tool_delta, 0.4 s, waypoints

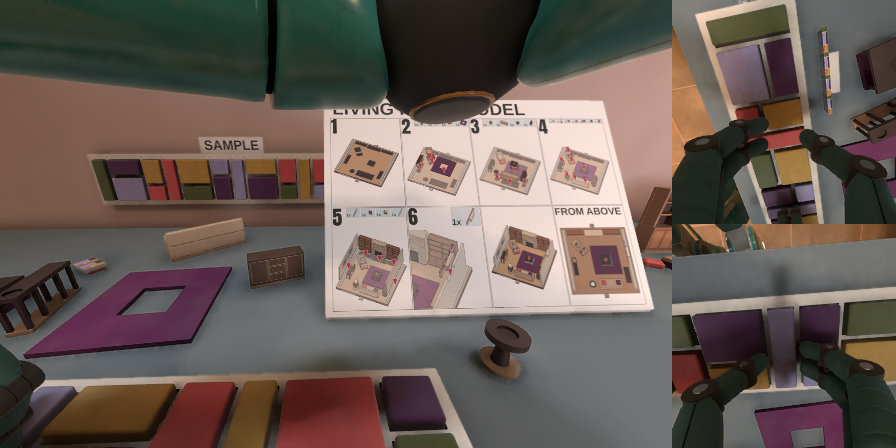R -227 167 89, 0 100 1, -100 0 -1, 32, tips 0 -25 146, 12 24 146, -12 24 147. L -433 120 104, 0 100 2, 20 -2 98, 31, tips 0 24 145, 12 -23 146, -12 -24 146. Base. Camera 226, 0 33 94, 100 0 0

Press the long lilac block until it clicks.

R500500502500499500484t500509500i500492500m500492500 L500500500500500500499t500500500i500500500m500500500 B500500500
